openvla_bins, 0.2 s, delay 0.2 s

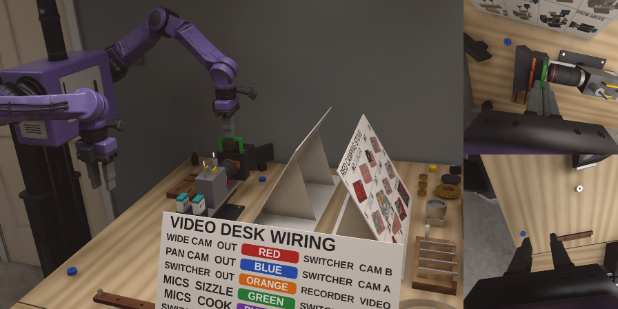R -332 76 1230, 7 93 37, 92 8 -39, 36. L -6 -69 1568, 9 92 37, -37 38 -85, 5. Base. Camera 755, -8 -92 -37

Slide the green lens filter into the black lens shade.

128 128 128 128 128 128 96 130 140 133 128 128 128 0 128 128 128
